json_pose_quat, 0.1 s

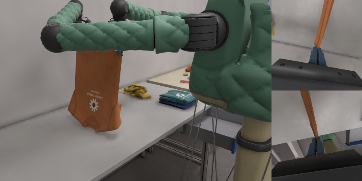R 542 171 1263, 1 0 -100, 0 -100 0, 4. L 880 171 1264, 0 0 -100, 0 100 0, 4. Base. Camera -352 1113 1473, 61 -73 -31, -77 -64 0
{"right": {"position": [0.542, 0.171, 1.263], "rotation": [0.002, -1.000, -0.002, -0.003], "gripper": 0.004}, "left": {"position": [0.880, 0.171, 1.264], "rotation": [0.000, 0.000, 1.000, 0.000], "gripper": 0.004}, "base": [0.000, 0.000, 0.000]}

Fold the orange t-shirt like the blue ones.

{"right": {"position": [0.543, 0.136, 1.281], "rotation": [-0.001, -1.000, -0.002, -0.001]}, "left": {"position": [0.880, 0.137, 1.281]}}
